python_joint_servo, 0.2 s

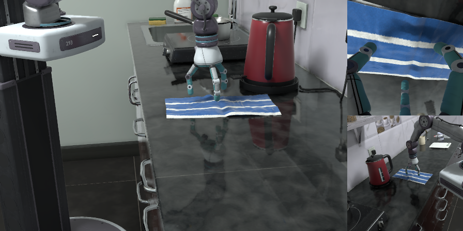R joints -15 62 81 33 4, 499 119 46, 7 2 -100, 98 19 7, 95, tips 0 -54 123, 47 27 123, -47 27 123. Torso joints 711. Camera 948 -949 429, -43 82 -36, 89 46 -2
arm.servo_j([-0.263, 1.077, 1.418, 0.572, 0.073])
arm.gripper.move(0.095)
arm.move_thumb(0.000, -0.054, 0.123)
arm.move_index(0.047, 0.027, 0.123)
arm.move_middle(-0.047, 0.027, 0.123)
torso.move(0.711)

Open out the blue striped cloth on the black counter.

arm.servo_j([-0.247, 1.178, 1.177, 0.757, 0.189])
arm.gripper.move(0.096)
arm.move_index(0.048, 0.027, 0.123)
arm.move_middle(-0.047, 0.028, 0.123)
